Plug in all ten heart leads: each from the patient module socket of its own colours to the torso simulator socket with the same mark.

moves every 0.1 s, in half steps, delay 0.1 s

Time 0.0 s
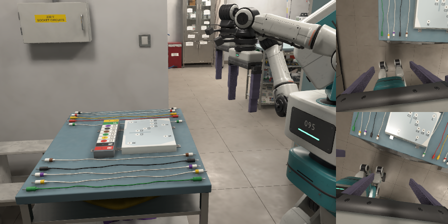C519 R556571546500600500474500597128e612533588 L557575481500600500474500596128e615530438

hold
R500496500 L500496500
R500486500e500486500 L500486500e500486500
R500472500e500470500 L500472500e500470500
R500460500e500460500 L500460500e500460500
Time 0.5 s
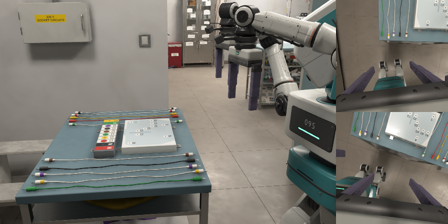C519 R556567546500600500474500597128e612530588 L557571481500600500474500596128e615527438

R500452500e498456498 L500452500e498460502
R500450500e499456496 L500450500e497460504
R500456500e500458498 L500456500e500460502
R500460500e500460500 L500460500e500460500
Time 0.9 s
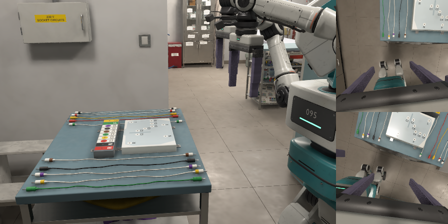C519 R556557546500600500474500596128e612520587 L557560481500600500474500597128e615518439

R500460500e500460500 L500462500e500460500
R500462500e500460500 L500462500e500460500
R500462500e500460500 L500462500e500460500
R500460500e500460500 L500460500e500460500
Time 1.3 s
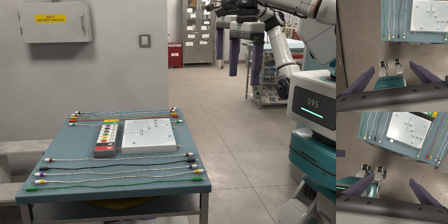C519 R556548546500600500474500597128e612511587 L557552481500600500474500597128e615509439

R500460500e500460500 L500460500e500460500
R500462500e500460502 L500460500e500460500
R500464500e500460502 L500462500e500460498
R500468500e501462504 L500468500e503458496
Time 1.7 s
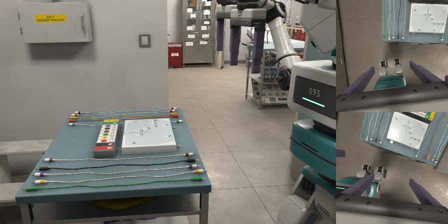C519 R556539546500600500474500597128e612502587 L557543481500600500474500597128e615500439

R500480500e501472504 L500480500e503466496
hold
hold
hold
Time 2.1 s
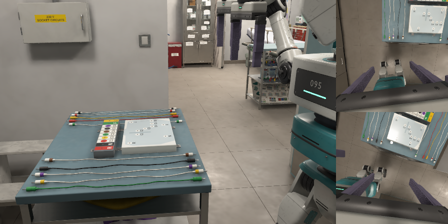C519 R556537546500600500474500597128e612499588 L557541481500600500474500596128e615495438

hold
hold
B500500499
B498500493
B495500482
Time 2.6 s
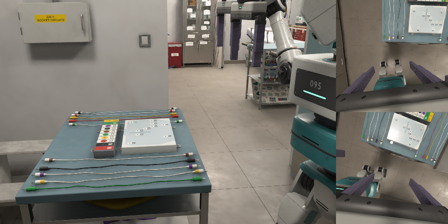C519 R557537547500600500475500597128e613499588 L557540481500600500475500597128e615495439

B492500470
R504498503 B490500460
L500500502 B487501451
L500500502 B485501443
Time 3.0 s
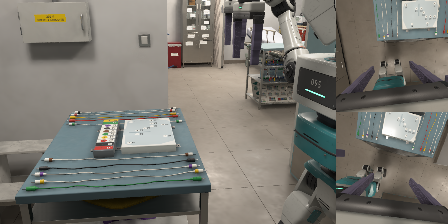C519 R569537559500600500486500599128e629499593 L561540494500600500486500599128e614496444

B483501436
R502500502 B482501430
R502500502 B481501426
B481502424
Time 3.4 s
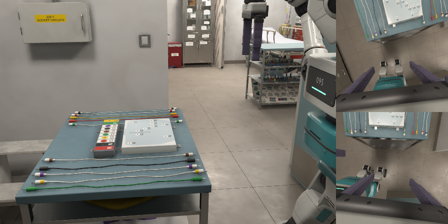C519 R594537576500600500508500600128e660499596 L573540514500600500508500600128e613496454

B481502424
B481501425
L500500500 B481501428
B482501432
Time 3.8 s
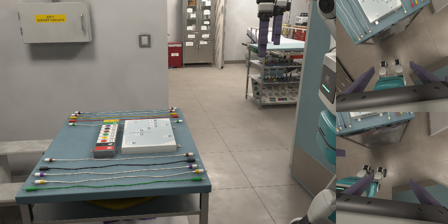C519 R624537588500600500530500595128e693499592 L589540532500600500530500595128e614496465

B484501438
B486501446
B489501455
R498500500 B491500464
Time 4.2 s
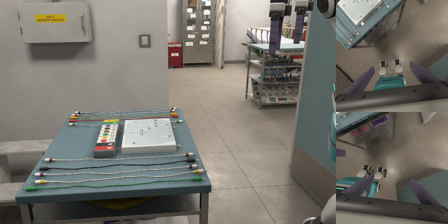C519 R648537592499600500546500589128e717499585 L604540543500600500546500589128e617496473

B494500474
R498500500 L498500500 B496500485
R496500499 L496500497 B500500494
B509500493
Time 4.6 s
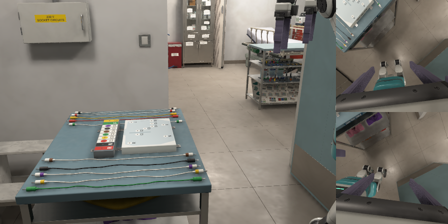C519 R655537592499600500551500586128e723499581 L609540546500600500551500586128e618496475

B520500483
B531499472
L499502506 B541498463
B550498456
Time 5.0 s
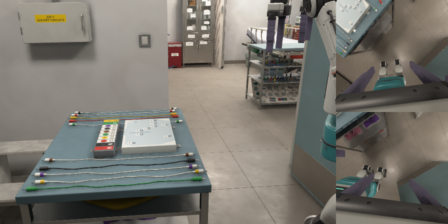C519 R653537601500600500558500582128e720499585 L603540558500600500558500582128e607495487

R500500502 B556498450
B561497445
B563496443
B563496443
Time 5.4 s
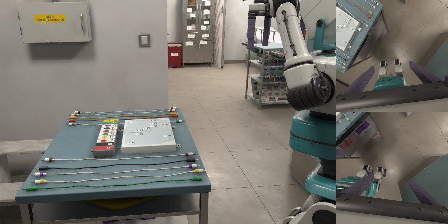C519 R650537619500600500570500571128e714499592 L594540585500600500570500571128e586496514

B561497445
B558498448
B552498453
B544498460
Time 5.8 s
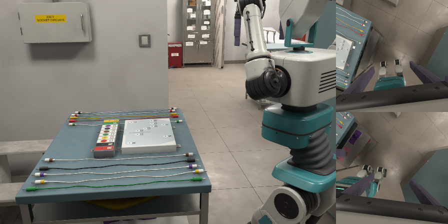C519 R651537637500600500581500559128e710499600 L590541613500600500581500559128e571496544

B535498468
B525499477
B513500488
R498500498 L499498496 B504500498
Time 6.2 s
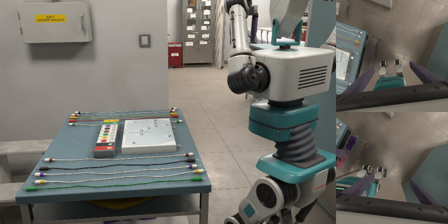C519 R653537645500600500585500553128e708499604 L590541626500600500585500553128e566496558

B501500508
R500498498 B502500516
B505501524
R498500502 B507501533
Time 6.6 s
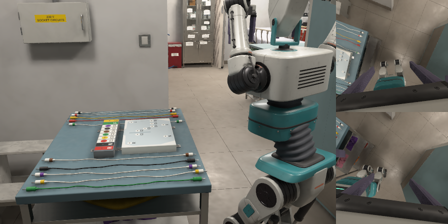C519 R647537647500600500583500556128e704499608 L586540624500600500583500556128e564495556

B509500541
R498500500 L498500500 B511500548
B512500554
B512501561
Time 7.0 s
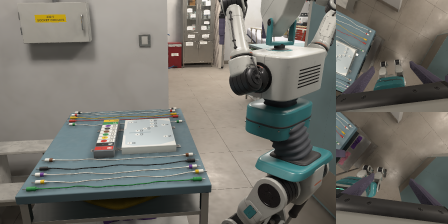C519 R628537653500600500574500568128e691499623 L571540622500600500573500568128e560495551

R498500500 B513501566
B514501571
B515501574
B516501577
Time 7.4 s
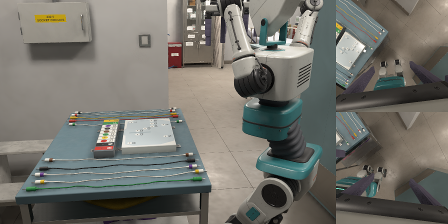C519 R600537656500600500557500582128e667499640 L550540613500600500557500582128e555495541

L498500498 B516501579
B516501580
B516501580
B516501579
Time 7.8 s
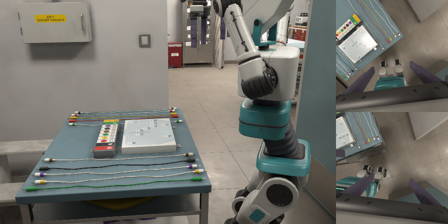C519 R567537652500600500535500594128e636499653 L529540598500600500535500594128e551495529

B516501577
B515501574
B514501570
B513501565
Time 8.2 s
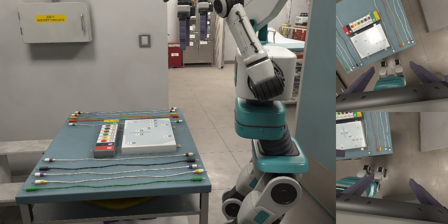C519 R538537641500600500513500599128e605499658 L514540580500600500513500599128e551495518

B512501559
B511501553
B510500547
L502500502 B508500540
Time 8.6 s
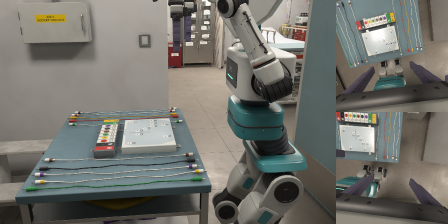C519 R519537629500600500496500600128e582499657 L506540564500600500496500600128e553495510

B506500532
B505500523
R502500500 B503500514
R502500502 L500500502 B501500506
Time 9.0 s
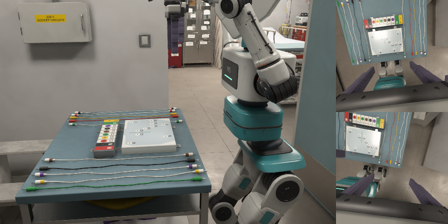C519 R511537622500600500488500599128e572499655 L503540557500600500488500599128e554495507

hold
hold
hold
hold
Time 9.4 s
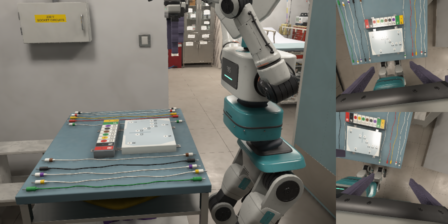C519 R511537623500600500488500599128e572499656 L503540558500600500488500599128e554496507

hold
R500500500496502501500
R496500499491506503500
R492500501486510502500
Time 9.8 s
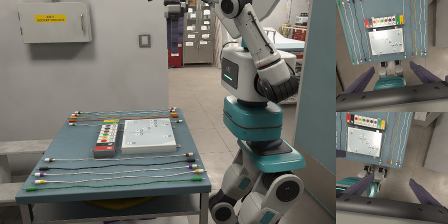C519 R511537622499600497490503599128e572500657 L503540558500600500488500599128e554496507

R488500500477512503500e509516522
R484500498469516505500e514522528
R480496497463522506500e515530535
R476492498457526505500e512536538
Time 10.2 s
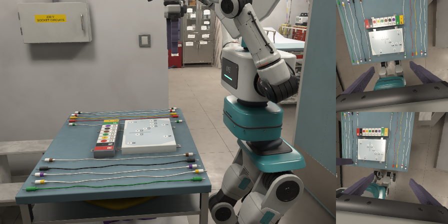C519 R507536622493597475502525597128e575504663 L503540557500600500488500599128e554495507

R470486499451528504500e512544542
R464480500443530503500e511552546
R457474503437532500500e508560550
R452468511432534497500e504568549
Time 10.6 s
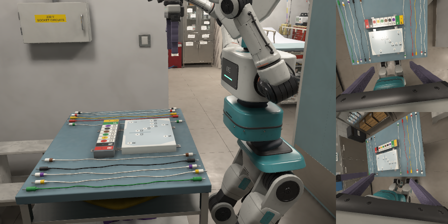C519 R499532622482577439522563574128e577516673 L503540558500600500488500599128e554496507

R445462518424534492500e501576547
R437458525419534487500e491582545
R428458533416532483500e488588541
R421462542413528476500e476594535
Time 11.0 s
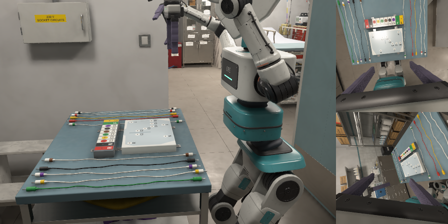C519 R486523628467532411542589516128e575534683 L503540558500600500488500599128e554496507

R411468551410524470500e465596527
R400480555406520465500e461594518
R390494554407514459500e452592509
R379512546408508451500e438592498
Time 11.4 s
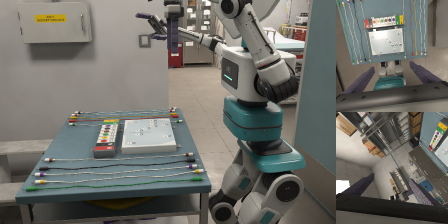C519 R464518640454478414562561451128e566555687 L503540558500600500488500599128e554496507

R370532530409500447500e431588489
R361550509412494444500e421574477
R353566485424496444500e418558469
R343588469446508447500e419550461
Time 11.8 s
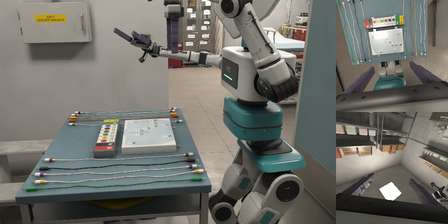C519 R433529642440451437576491435128e548572682 L503540558500600500488500599128e554496507

R342604451465516450500e420534455
R351616428479518450500e421516451
R367622406494516450500e423502447
R387624393506514450500e426492444
